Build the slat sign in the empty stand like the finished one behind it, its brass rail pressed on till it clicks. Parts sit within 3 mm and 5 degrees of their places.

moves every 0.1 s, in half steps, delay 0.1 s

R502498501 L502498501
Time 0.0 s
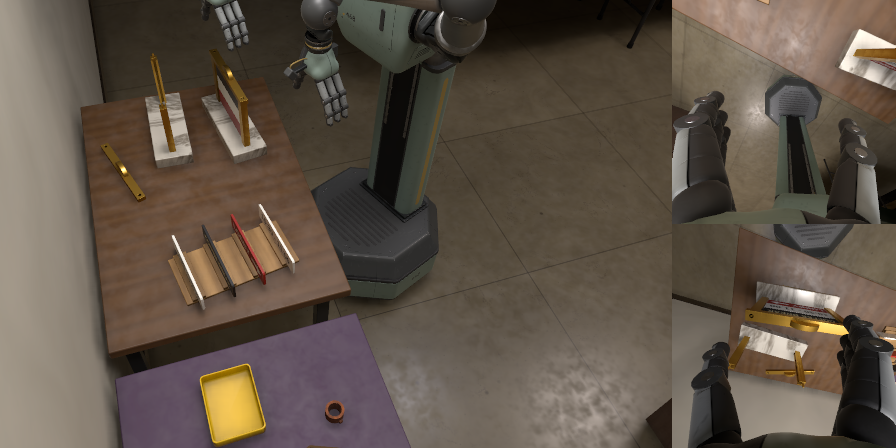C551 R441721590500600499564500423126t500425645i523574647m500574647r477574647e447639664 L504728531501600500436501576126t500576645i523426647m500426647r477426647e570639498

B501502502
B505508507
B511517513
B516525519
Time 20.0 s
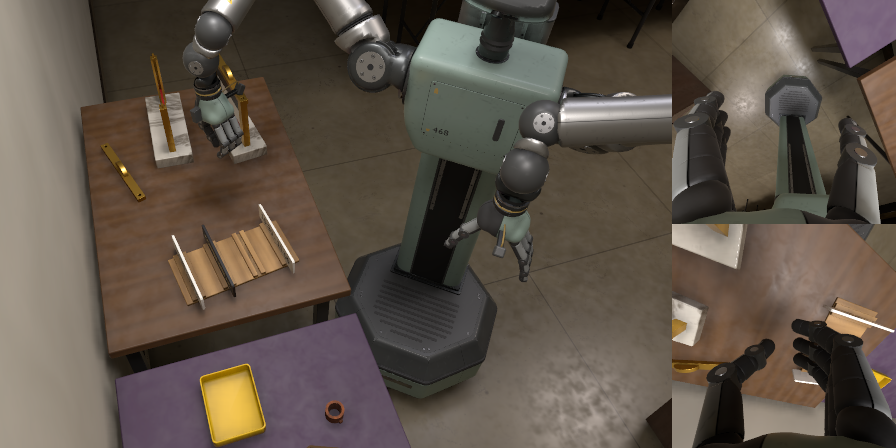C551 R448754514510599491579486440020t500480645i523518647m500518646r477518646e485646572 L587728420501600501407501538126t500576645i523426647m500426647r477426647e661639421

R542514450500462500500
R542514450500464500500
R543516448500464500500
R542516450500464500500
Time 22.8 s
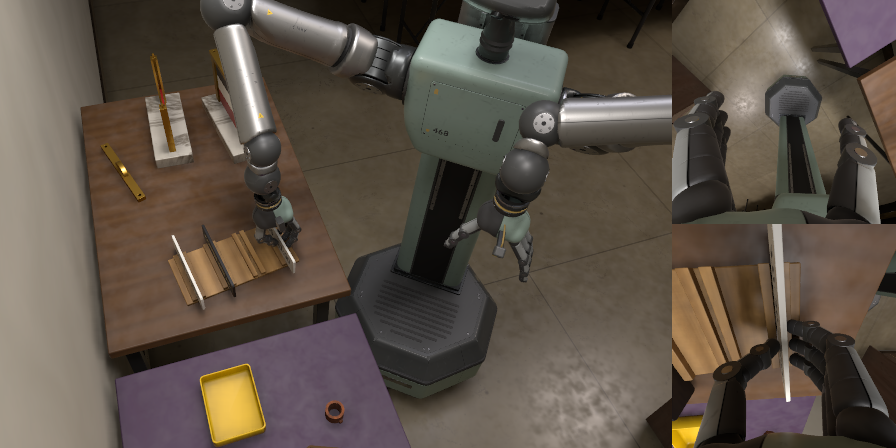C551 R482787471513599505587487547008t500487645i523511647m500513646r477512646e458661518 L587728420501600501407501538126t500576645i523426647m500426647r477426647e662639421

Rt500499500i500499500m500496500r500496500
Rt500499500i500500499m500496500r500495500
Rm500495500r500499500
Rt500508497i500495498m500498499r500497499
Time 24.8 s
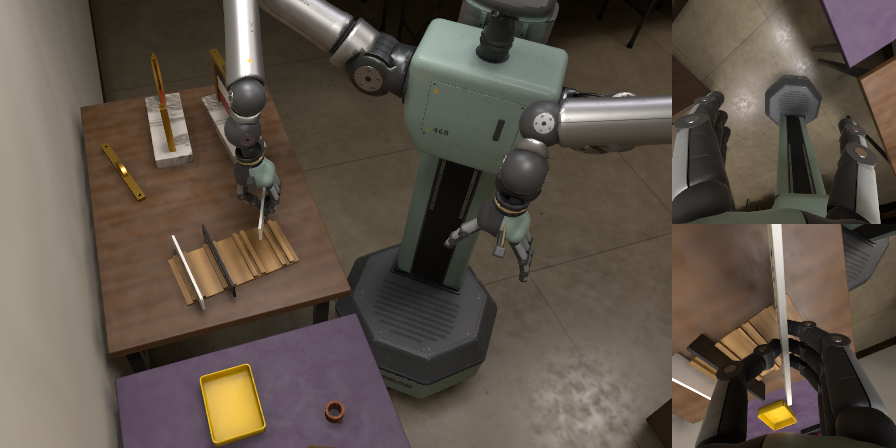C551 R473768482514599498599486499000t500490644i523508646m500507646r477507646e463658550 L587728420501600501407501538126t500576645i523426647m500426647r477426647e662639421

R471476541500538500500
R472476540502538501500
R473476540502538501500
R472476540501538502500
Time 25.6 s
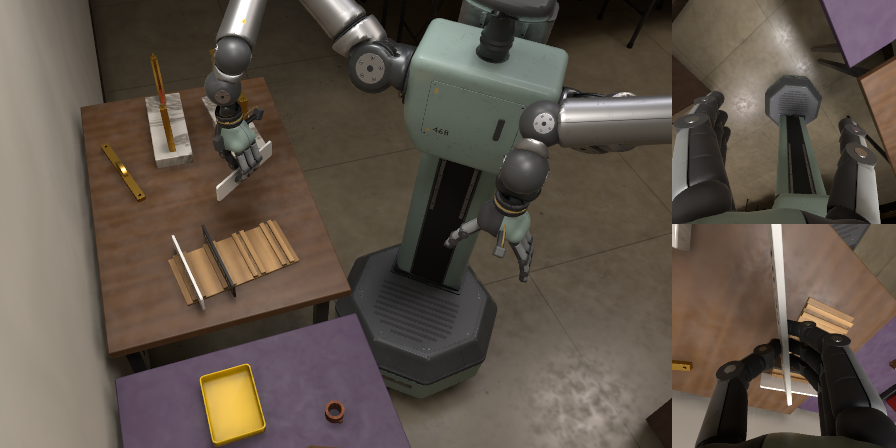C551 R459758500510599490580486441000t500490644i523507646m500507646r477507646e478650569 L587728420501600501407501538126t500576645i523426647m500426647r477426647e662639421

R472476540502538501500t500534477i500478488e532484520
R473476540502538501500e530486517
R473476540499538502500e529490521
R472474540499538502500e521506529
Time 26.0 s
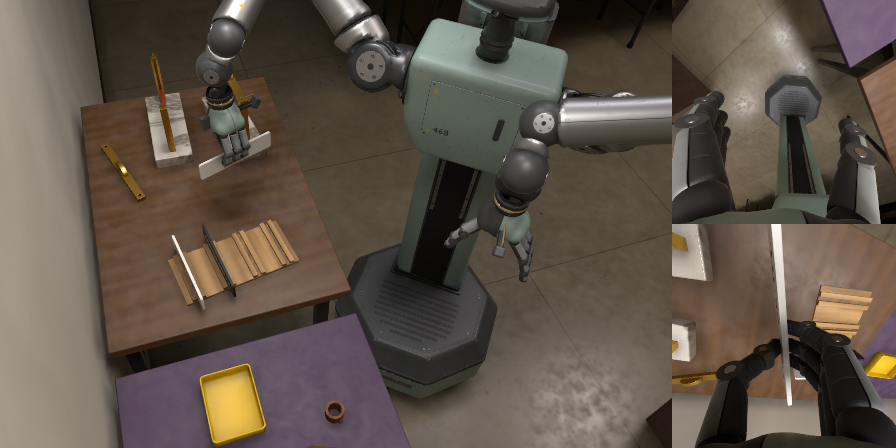C551 R452753509508599488559486421000t500490644i523507646m500507646r477507646e485647574 L587728420501600501407501538126t500576645i523426647m500426647r477426647e662639421

R473474540500538500500e515518534
R473476540500538500500e515516527
R471476541500538500500e512520529
R473476540500538500500e509520526
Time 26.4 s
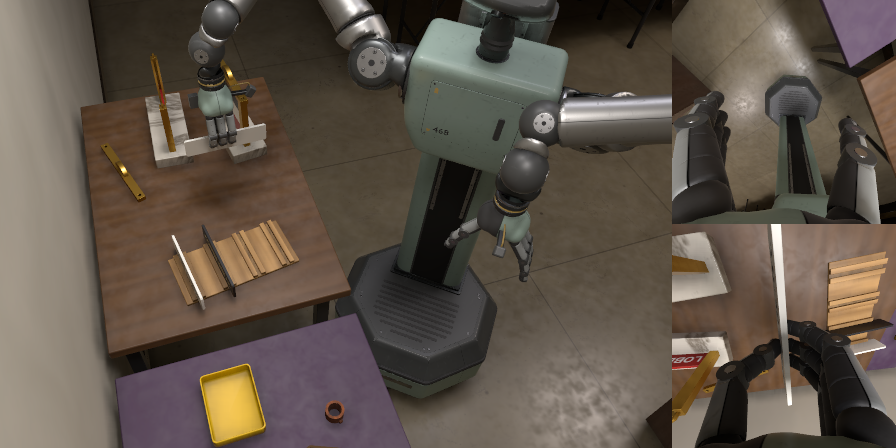C551 R446748517504599486534486407000t500490644i523507646m500507646r477507646e489649581 L587728420501600501407501538126t500576645i523426647m500426647r477426647e661639421

R474476538500538500500e512510516
R474476538502538501500
R474476538502538501500
R474476538500538500500
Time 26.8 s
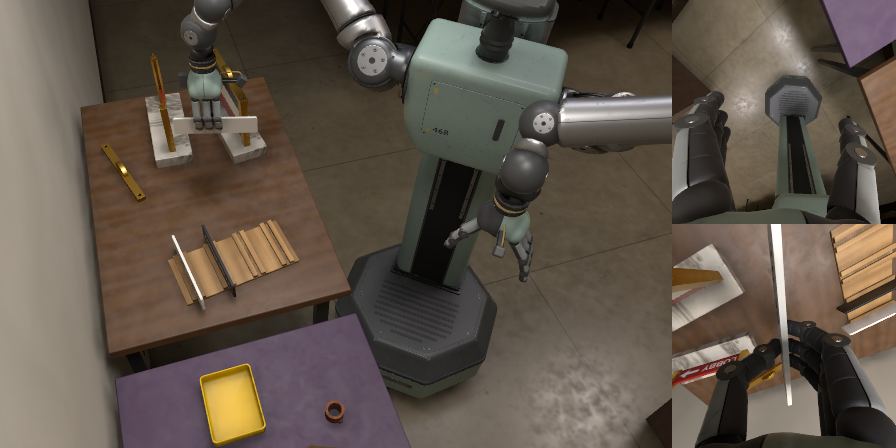C551 R439744526500599486506486401000t500490644i523507646m500507646r477507646e492652586 L587728420501600501407501538126t500576645i523426647m500426647r477426647e662639421

R472476540499538502500
R472478540499536502500
R473480542500538500500
R473482542500538500500
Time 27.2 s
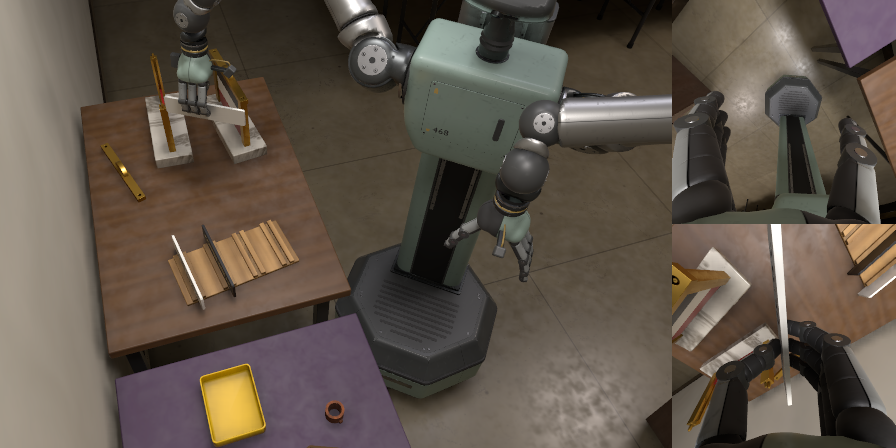C551 R432739534496599486478486404000t500490644i523507646m500507646r477507646e495651587 L587728420501600501407501538126t500576645i523426647m500426647r477426647e662639421

R472484540500538500500
R471488541500538500500
R471492541502538501500
R471494541501538502500t500533478i500477488
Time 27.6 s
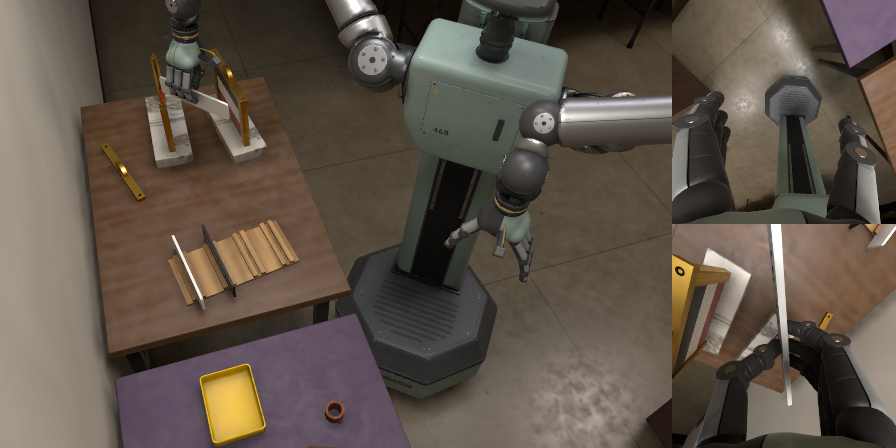C551 R425737543493599488450486414000t500490644i523507646m500507646r477507646e496651587 L587728420501600501407501538126t500576645i523426647m500426647r477426647e662639421

R469494541499538502500
R471496541500536500500
R471500541500536500500e488498492
R471502541500538500500e488496490
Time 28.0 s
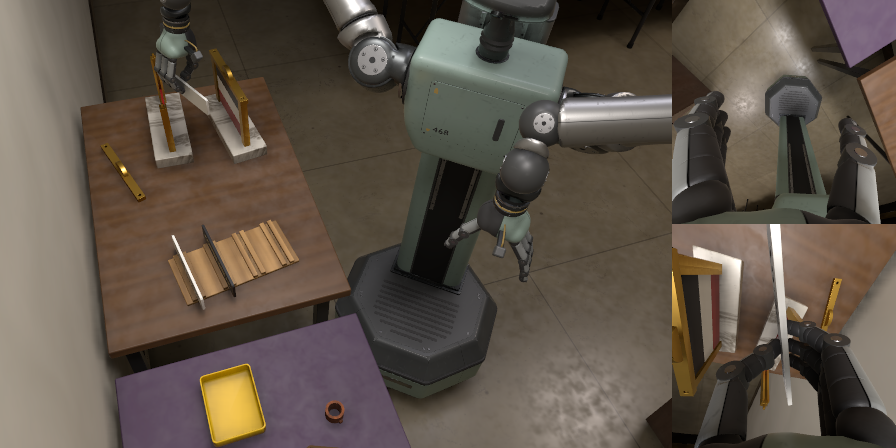C551 R418736552490599491428487432000t500490644i523507646m500507646r477507646e494652587 L587728420501600501407501538126t500576645i523426647m500426647r477426647e662639421

R471504541500538500500e486502492
R472504540499536502500
R475502536501534502500
R480500532500528500500
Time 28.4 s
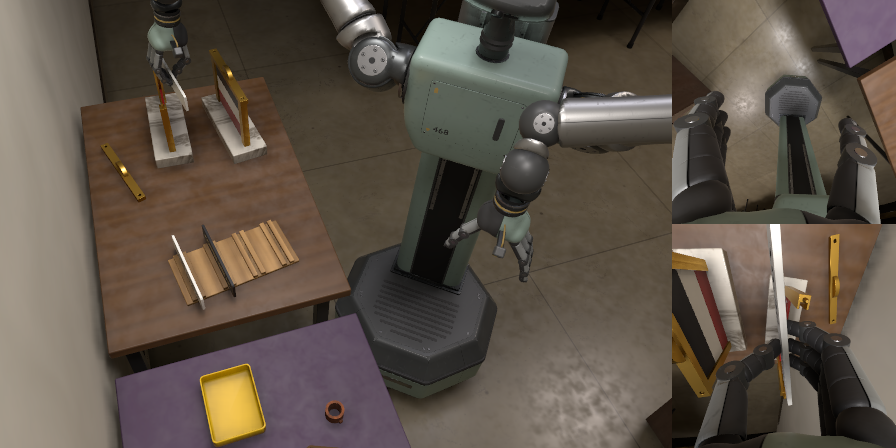C551 R410738561488599494412487455000t500490644i523507646m500507646r477507646e491653585 L587728420501600501407501538126t500576645i523426647m500426647r477426647e662639421

R487500521500518500500
R495498511500510500500
R499498504
hold
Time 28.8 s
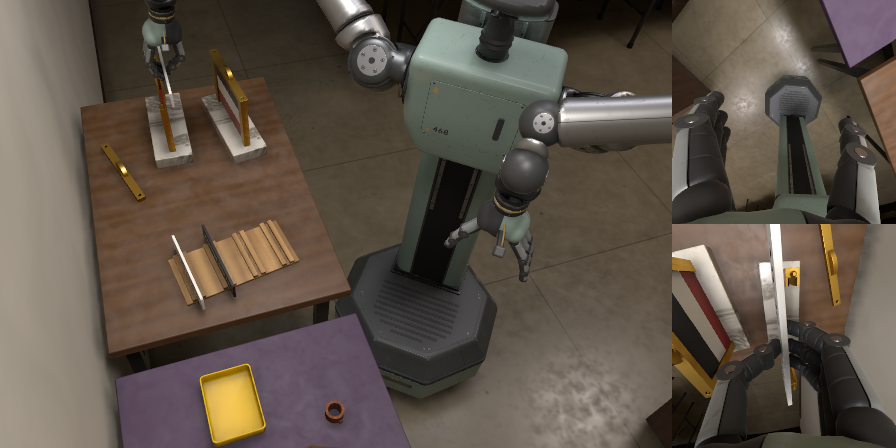C551 R407738566488599496406487469000t500490644i523507646m500507646r477507646e489654585 L587728420501600501407501538126t500576645i523426647m500426647r477426647e662639421

hold
hold
R491500516499502502500
R478502531i500477486
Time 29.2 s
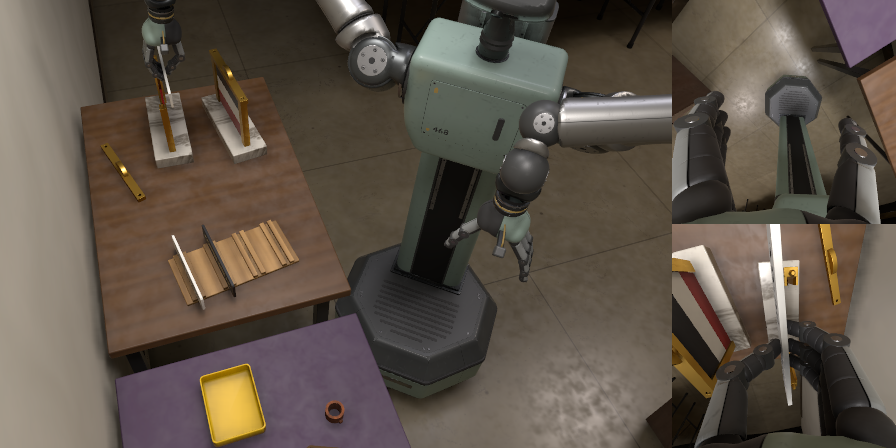C551 R406738566487599496406487470000t500490644i523507646m500507646r477507646e488654584 L587728420501600501407501538126t500576645i523426647m500426647r477426647e662639421

R470504539499502502500
R467504540499502502500
R476512531
R489518516502502501500
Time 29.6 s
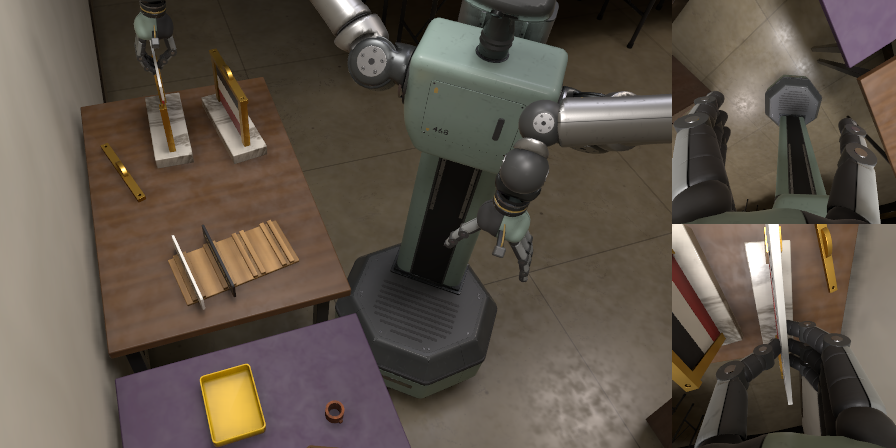C551 R399740575486599496405486471000t500490644i523507646m500507646r477507646e484656582 L587728420501600501407501538126t500576645i523426647m500426647r477426647e662639421

R498518508
R501518502
R502518501
R501518502
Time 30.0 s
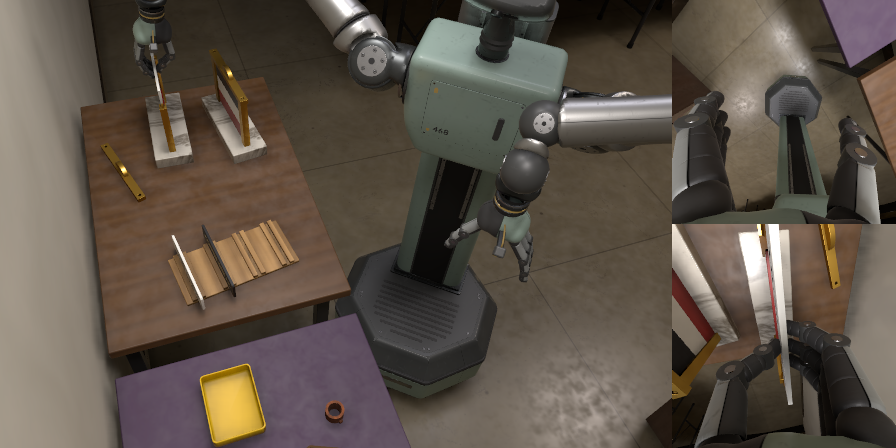C551 R398745576486599497405486472000t500490644i523507646m500507646r477507646e482658582 L587728420501600501407501538126t500576645i523426647m500426647r477426647e662639421

R503518503
R502518501
R502518501
R502520501
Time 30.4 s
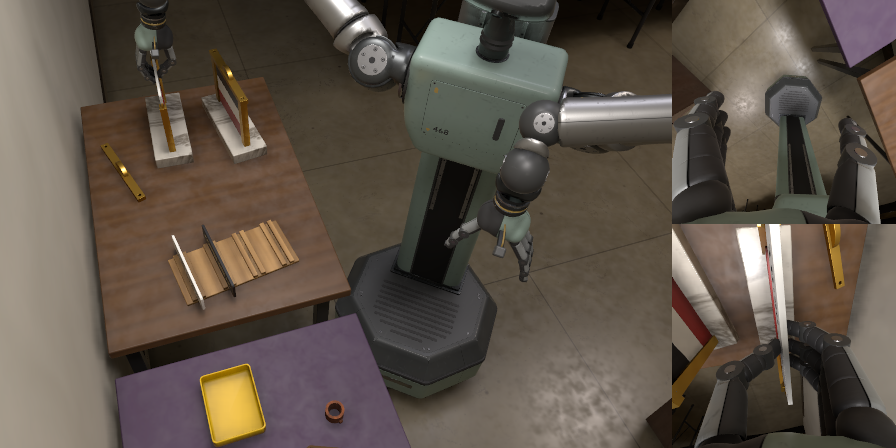C551 R398749576486599497405486472000t500490644i523507646m500507646r477507646e482661583 L587728420501600501407501538126t500576645i523426647m500426647r477426647e662639421

R502528501
R502536501
R501548502
R501554502
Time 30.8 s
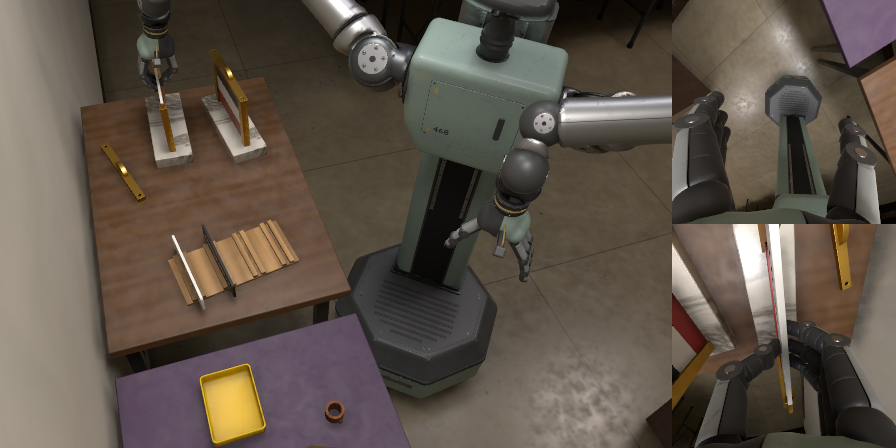C551 R398756576486599497405486472000t500490644i523507646m500507646r477507646e481664584 L587728420501600501407501538126t500576645i523426647m500426647r477426647e662639421

R501554502
R501548502
R503538503
R503524503
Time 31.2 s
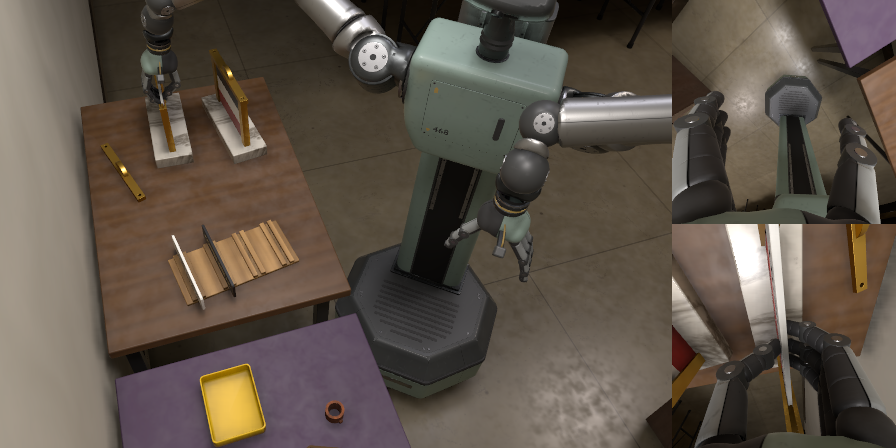C551 R398768576486599497405486472000t500490644i523507646m500507646r477507646e479669586 L587728420501600501407501538126t500576645i523426647m500426647r477426647e662639421

R503510503
hold
R502500501t500532479i500477487r500480489
hold
Rt500525486i500482491m500486493r500484492
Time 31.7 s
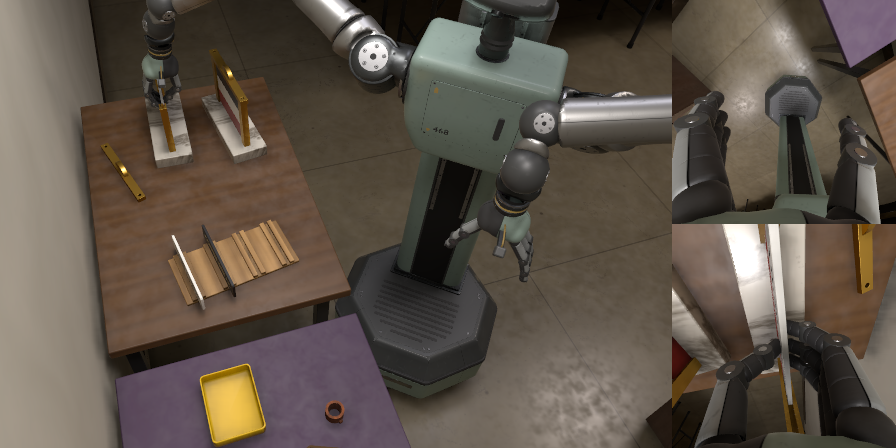C551 R398771576486599497405486472000t500490644i523507646m500507646r477507646e478671586 L587728420501600501407501538126t500576645i523426647m500426647r477426647e662639421

R502498501t500509496i500494497m500495498r500494498
Rt500499500i500501500m500501500r500501500
hold
Ri500501500m500501500r500501500
Rt500500499m500501500
R504494501t500498500i500502500m500503500r500503500
R504478501t500493500i500508500m500508500r500508500
R502458501t500491500i500509500r500509500
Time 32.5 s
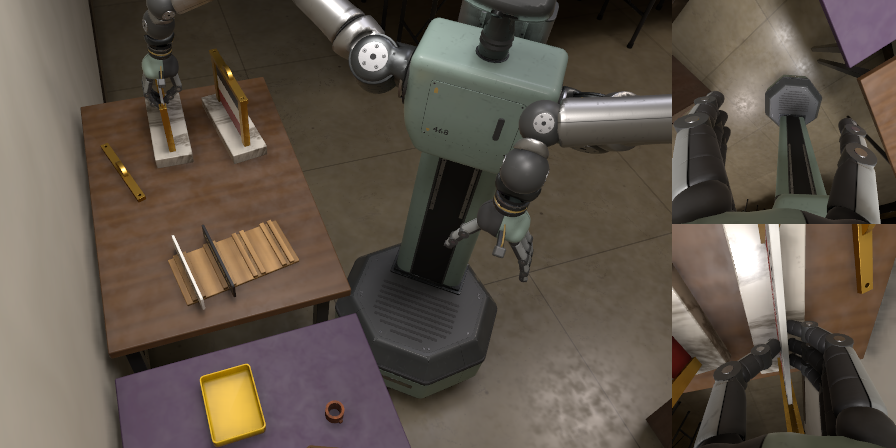C551 R398770576486599497405486472005t500487644i523510646m500510646r477510647e479671586 L587728420501600501407501538126t500576645i523426647m500426647r477426647e662639421

R502440501498492499500t500493500i500507500r500507500
R504430499500480500500t500497500r500503500
R504430499500472500500
R502434499500466500500
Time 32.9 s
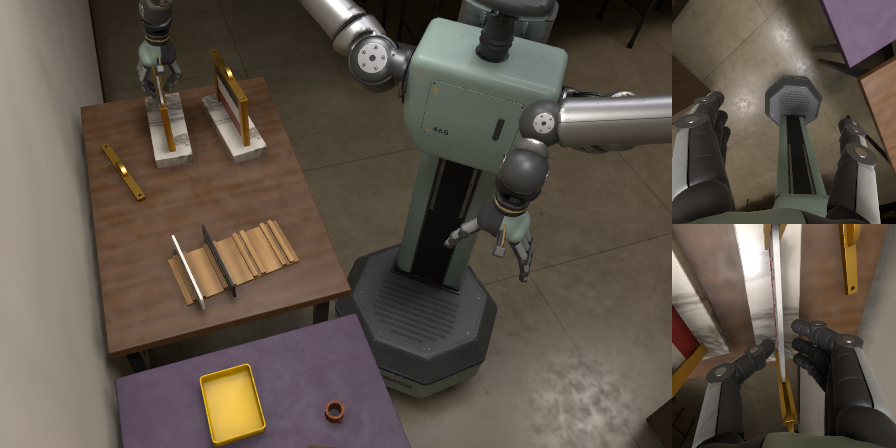C551 R398759576487599496407486465019t500480644i523518646m500517646r477518647e481665585 L587728420501600501407501538126t500576645i523426647m500426647r477426647e662639421

R504438495500464500500
R508438488500462500500
R511444476500462500500
R517454465500462500500
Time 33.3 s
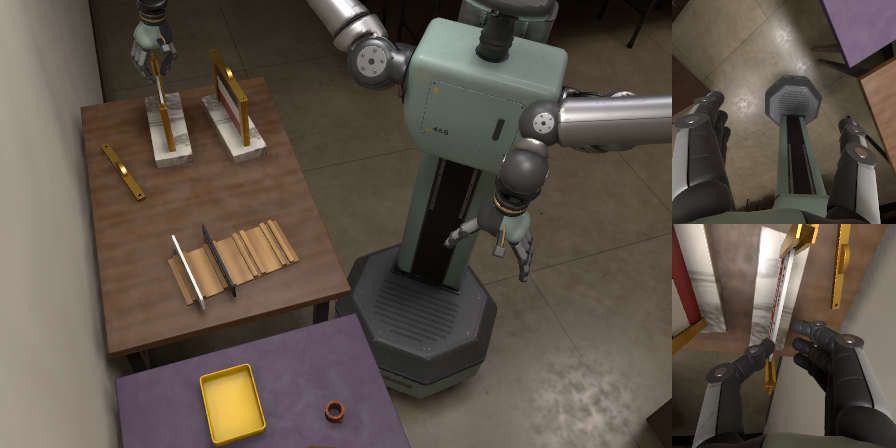C551 R399745575488599493420486442019t500480644i523518646m500517646r477518647e483657581 L587728420501600501407501538126t500576645i523426647m500426647r477426647e662639421

R522470454500462500500
R524484447499462502500
R525498445498464499500e509484492
R526504447500464500500
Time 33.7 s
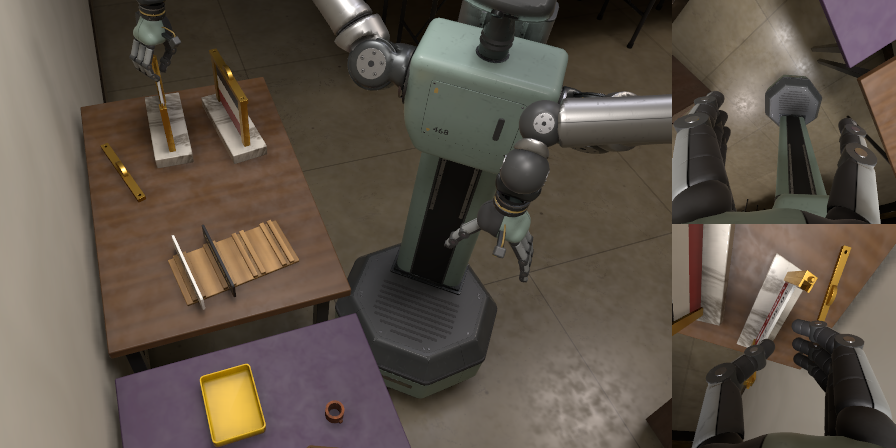C551 R403738565490599490440486421019t500480644i523518646m500517646r477518647e485651579 L587728420501600501407501538126t500576645i523426647m500426647r477426647e662639421

R527510445500464500500
R525510445500464500500
R525510445500462500500
R525510445500462500500
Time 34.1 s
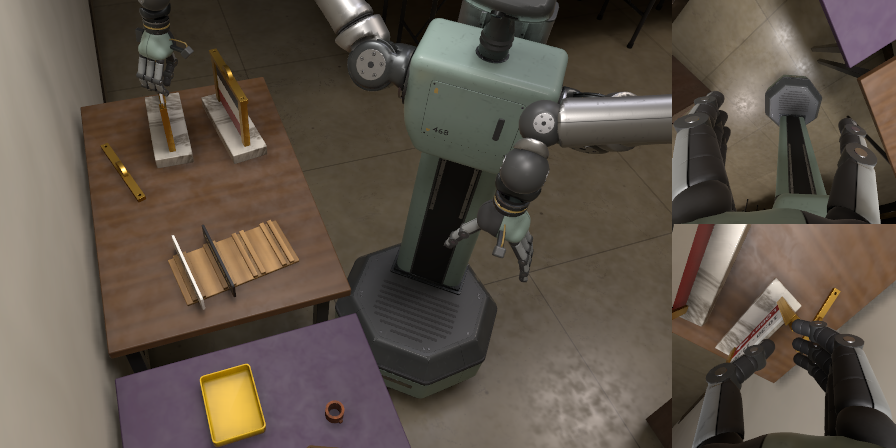C551 R408740553493599488464486408019t500480644i523518646m500517646r477518647e486649578 L587728420501600501407501538126t500576645i523426647m500426647r477426647e662639421

R524510447500464500500
R525510445498464499500
R527512445498462499500
R525512445500462500500
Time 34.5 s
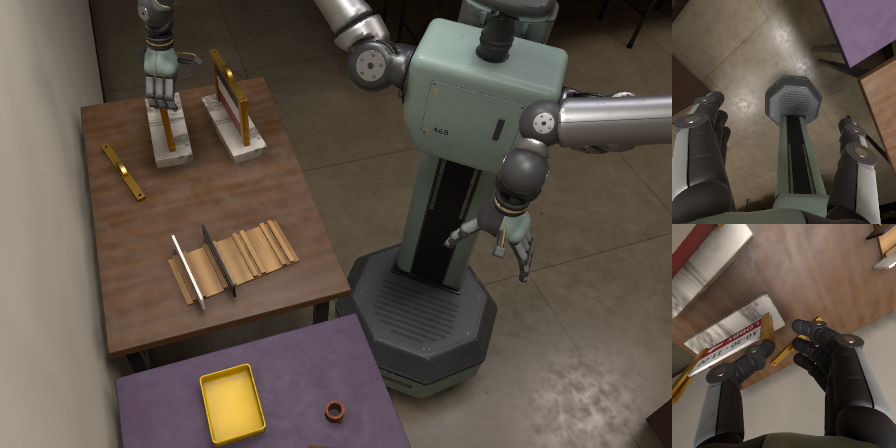C551 R413743540497599486491486401019t500480644i523518646m500517646r477518647e485648575 L587728420501600501407501538126t500576645i523426647m500426647r477426647e662639421

R525510445500464500500
R527510445500464500500
R525510445500464500500
R525510445500464500500
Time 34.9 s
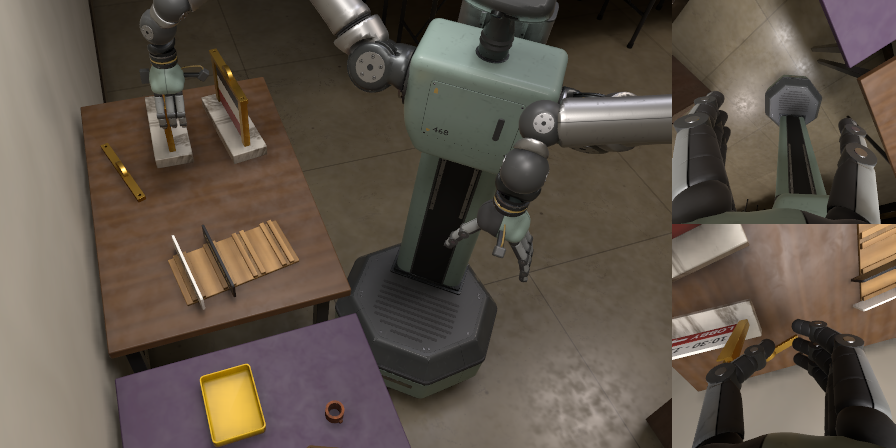C551 R418746528501599486520486403019t500480644i523518646m500517646r477518647e482647572 L587728420501600501407501538126t500576645i523426647m500426647r477426647e662639421

R525512445500462500500
R525512445498462499500
R525510445498462499500
R527510445500464500500
